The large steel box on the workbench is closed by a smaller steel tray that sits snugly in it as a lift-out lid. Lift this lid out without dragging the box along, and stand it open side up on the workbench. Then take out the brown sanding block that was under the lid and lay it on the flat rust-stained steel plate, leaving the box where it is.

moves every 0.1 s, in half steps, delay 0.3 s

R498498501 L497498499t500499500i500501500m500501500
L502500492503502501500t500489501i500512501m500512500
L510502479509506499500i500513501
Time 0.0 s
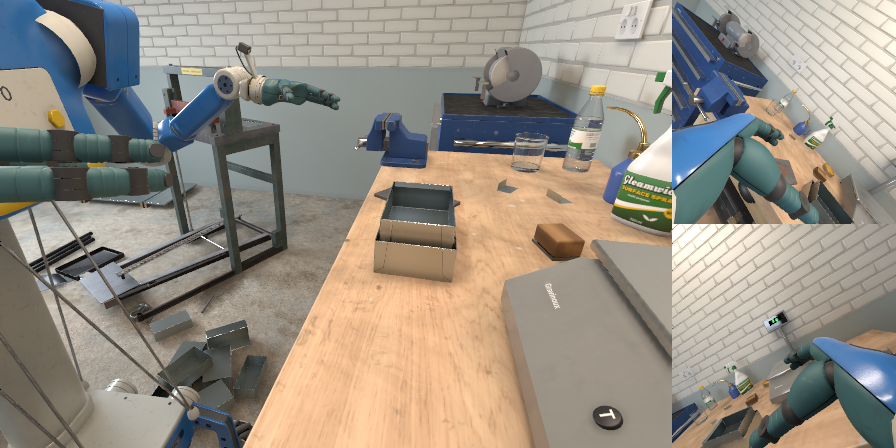C526 R460518311559523577580481444096t515488623i521606624m504606625e341558284 L488527460556514418420485442096t515512623i521394624m504394625e372561502

L520506465515512497500t500486501i500513500m500512500
L528510451519516497500t500487500i500512500m500512500
L534514442521518496500t500487500i500512500m500512500
L537514433524520496500t500488500i500512500m500512500
L540516429527522497500t500488500i500512500m500512500
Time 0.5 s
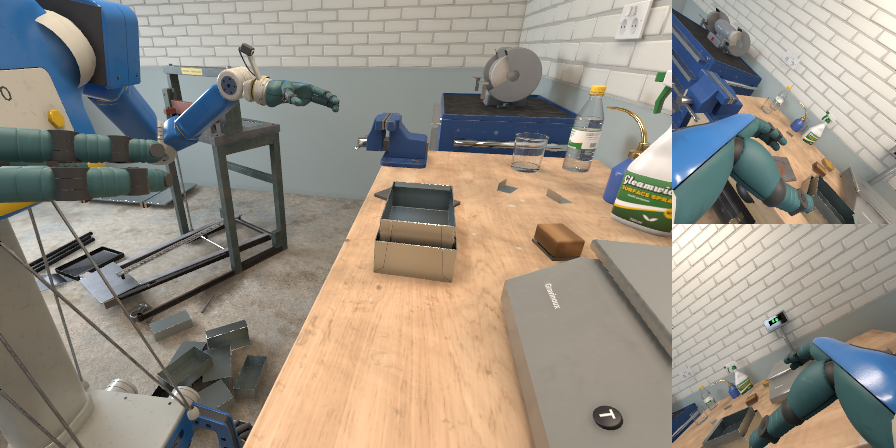C526 R460518311559523577580481444096t515488623i521606624m504606625e342558284 L490528455552519417416490446075t515499624i521410625m504407625e375560503

L539516427528522496500t500490500i500510500m500512500
L540516429528522496500t500491500i500505500m500505500
R497496499 L540516429527522497500t500498500i500503500m500505500
L539514427528522496500t500497500
L539516427528522496500t500498499i500503499
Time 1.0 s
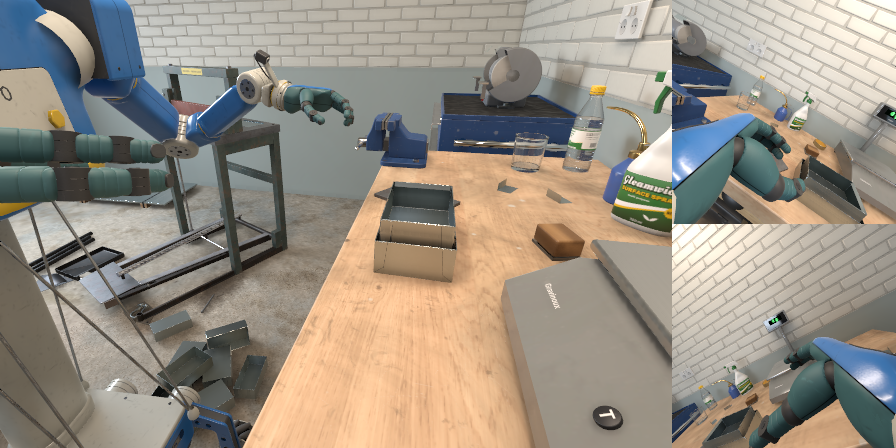C526 R460519311559523577580481444096t515488623i521606624m504606625e342558284 L500534437537536415408503461039t515481624i521428625m504426625e392556505

L540516426528522496500t500492498i500506499m500503499
L540516426527522497500t500499500i500500501m500501500
L539514424527522497500i500498501
L539516427527522497500m500499500
L537514428526520495500
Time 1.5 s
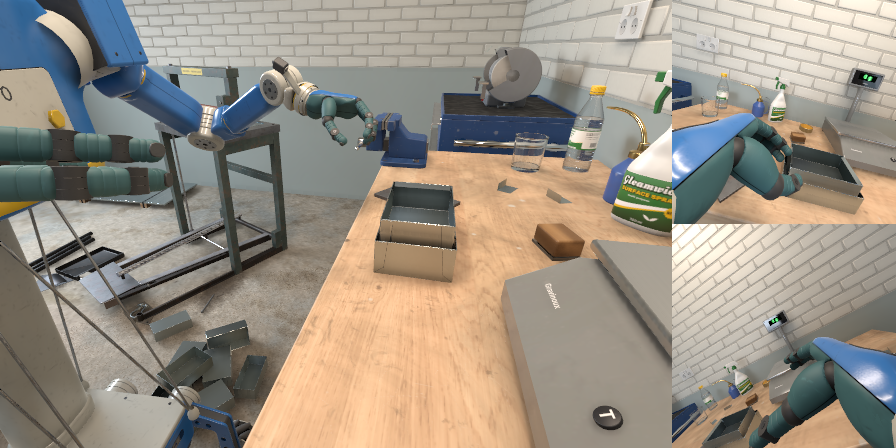C526 R460518311559523577580481444096t515488623i521606624m504606625e341558284 L509539419523556420403514482028t515474623i521433625m504430625e412550502

L535514432526520495500
L531512442522518497500
L524508453518514498500
L514504470511508498500
L504500488
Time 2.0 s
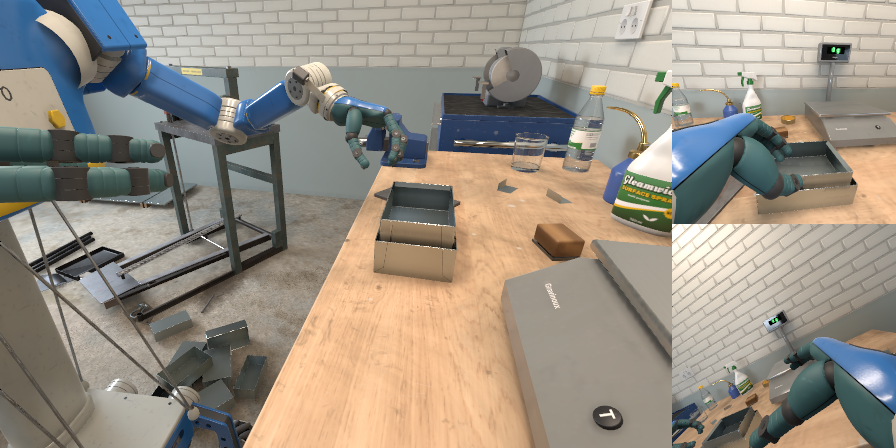C526 R460518311559523577580481444096t515488623i521606624m504606625e341558284 L518544403512570430402518502032t515476624i521430626m504430625e431544492

L499498498502500499500
hold
hold
hold
hold
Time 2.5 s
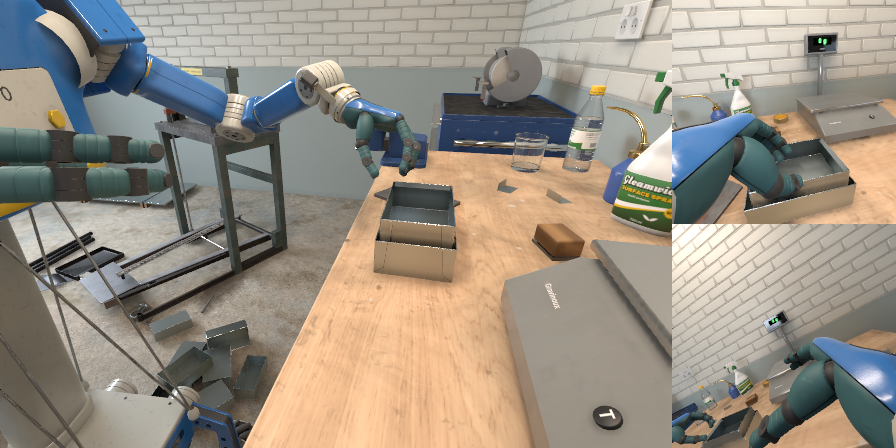C526 R460518311559523577580481444096t515488623i521606624m504606625e341558284 L521546396508576436402519510032t515476624i521430626m504430625e438541487

L497496502
L497494502
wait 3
L498518494t500495500i500506500m500504500
L500538486
L500554478t500495500i500506500m500504500
L503554479t500496500i500507499m500504500
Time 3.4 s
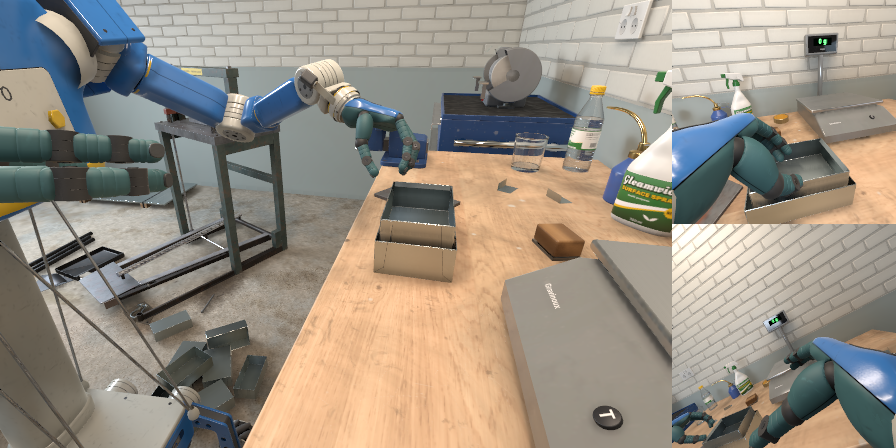C526 R460518311559523577580481444096t515488623i521606624m504606625e341558284 L521546396508576436402519510032t515476624i521430626m504430625e438541487

L501548483t500496500i500506499m500504500
L501534490t500496500i500506500m500504500
L497518495t500496500i500504500m500504500
Lt500496500i500504500m500504500
Lt500496500i500505500m500504500
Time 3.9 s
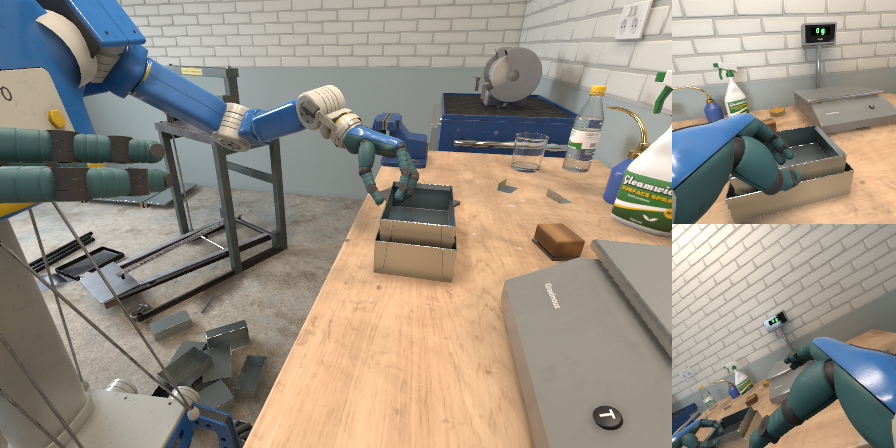C526 R460518311559523577580481444096t515488623i521606624m504606625e341558284 L522558391508576436402519510017t515469624i521439625m504436625e436546482

Lt500496500i500505500m500505500
Lt500496500i500505500m500505500
Lt499500500m500505500
Li500501500m500505500
Lt500498499i500502499m499500500
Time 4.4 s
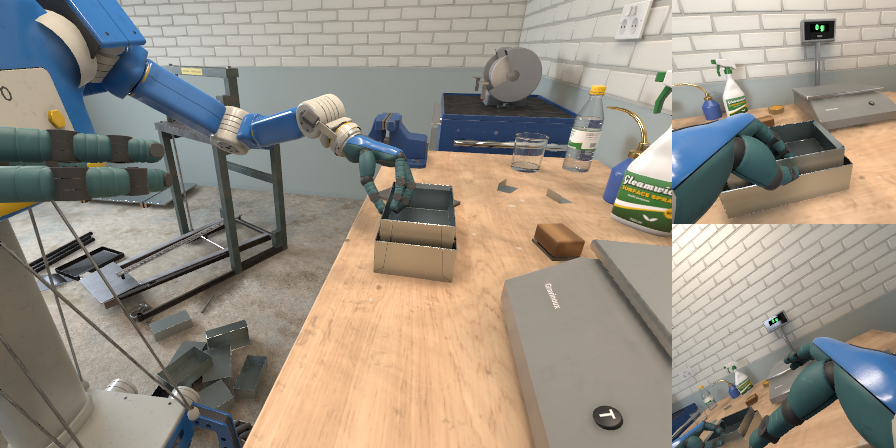C526 R460518311559523577580481444096t515488623i521606624m504606625e341558284 L522560391508576436402519510005t516464624i521446626m504442625e436548482

Lt501486496i499509497m500502499
Lt503475490i498516493m500505496
Lt504469485i498521490m501508495
Lt504471486i499521489m501508495
Li501522489m501508496
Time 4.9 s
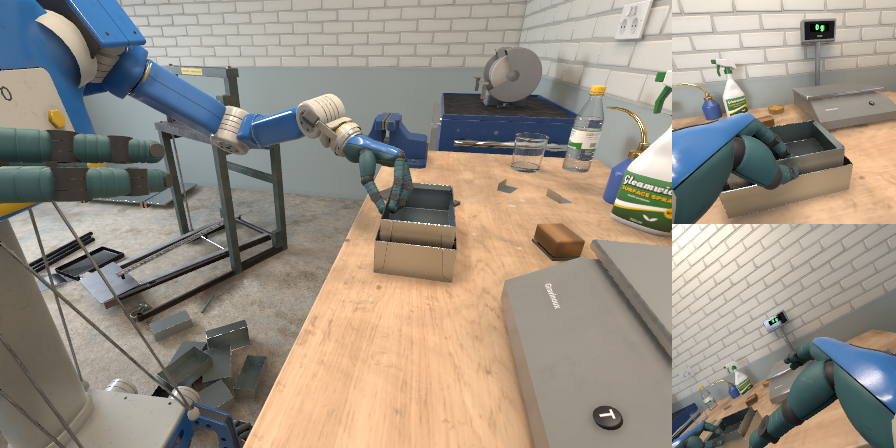C526 R460518311559523577580481444096t515488623i521606624m504606625e341558284 L522560391508576436402519510000t515463624i521448626m504447625e436548482

hold
hold
hold
hold
L498494501
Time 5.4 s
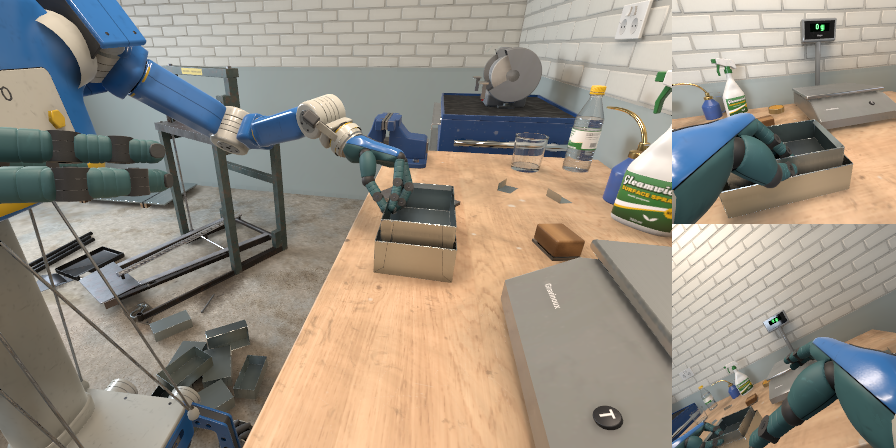C526 R460518311559523577580481444096t515488623i521606624m504606625e341558284 L522560391508577436402519510000t516460624i521449626m505447624e436548482

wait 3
L501482502
L503466501e514480503
L503454501
L501450502
L498442501
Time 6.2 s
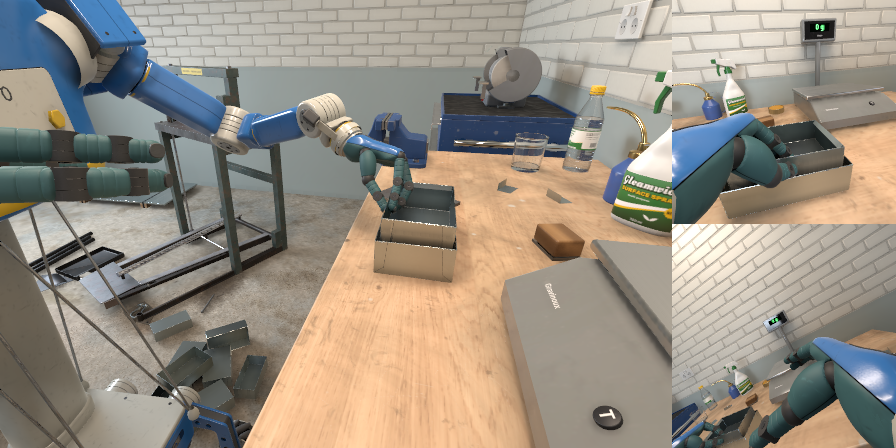C526 R460518311559523577580481444096t515488623i521606624m504606625e341558284 L522560391508577436402519510000t516460624i521449626m505447624e436547482

L498434501499502498500
L498436501
L497448502
L497468502
hold
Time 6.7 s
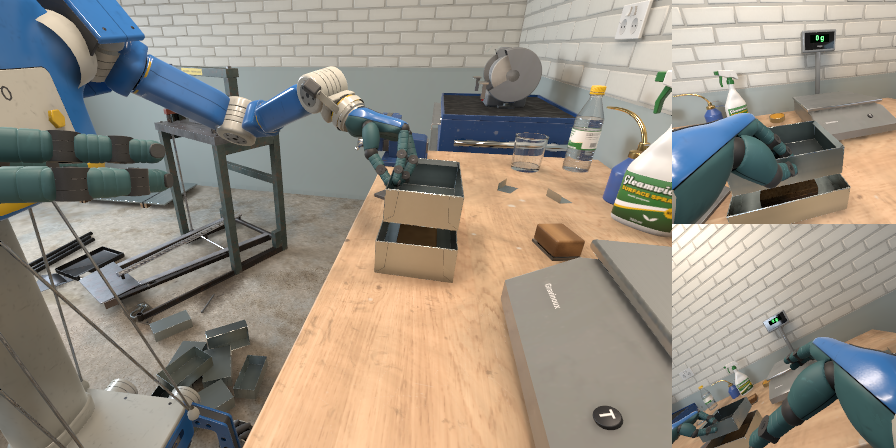C526 R460518311559523577580481444096t515488623i521606624m504606625e341558284 L523549390508576436402519510000t516460624i521449626m505448624e440541482

L498494501
hold
hold
L491496475
L482496447
